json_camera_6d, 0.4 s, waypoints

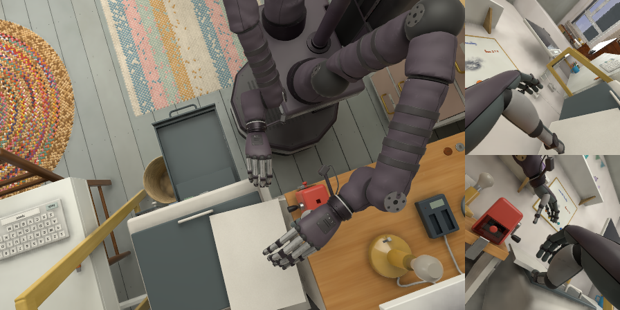R 99 78 957, 6 91 40, 4 40 -91, 26, tips 15 21 140, 21 63 141, 4 62 140, -12 63 136, -27 66 121. L 127 211 775, -52 52 67, 59 -35 73, 114, tips 15 25 137, 21 -109 141, 4 -109 140, -13 -110 136, -28 -111 118. Camera 1201, 0 -16 -99
{"right": {"position": [0.099, 0.078, 0.957], "rotation": [0.998, -0.068, 0.015, 0.041, 0.402, -0.915], "gripper": 0.026, "thumb": [0.015, 0.021, 0.140], "index": [0.021, 0.063, 0.141], "middle": [0.004, 0.062, 0.140], "ring": [-0.012, 0.063, 0.136], "little": [-0.027, 0.066, 0.121]}, "left": {"position": [0.127, 0.211, 0.775], "rotation": [-0.612, -0.781, 0.129, 0.594, -0.345, 0.727], "gripper": 0.114, "thumb": [0.015, 0.025, 0.137], "index": [0.021, -0.109, 0.141], "middle": [0.004, -0.109, 0.140], "ring": [-0.013, -0.110, 0.136], "little": [-0.028, -0.111, 0.118]}}

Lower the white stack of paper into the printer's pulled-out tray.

{"right": {"position": [0.115, 0.120, 0.975], "rotation": [0.998, -0.068, 0.015, 0.041, 0.402, -0.915], "gripper": 0.026, "thumb": [0.015, 0.022, 0.140], "index": [0.021, 0.062, 0.141], "middle": [0.004, 0.062, 0.140], "ring": [-0.013, 0.063, 0.136], "little": [-0.027, 0.066, 0.121]}, "left": {"position": [0.231, 0.181, 0.739], "rotation": [-0.601, -0.789, 0.128, 0.570, -0.310, 0.761], "gripper": 0.114, "thumb": [0.015, 0.025, 0.137], "index": [0.021, -0.109, 0.141], "middle": [0.004, -0.109, 0.141], "ring": [-0.013, -0.110, 0.136], "little": [-0.028, -0.111, 0.118]}}
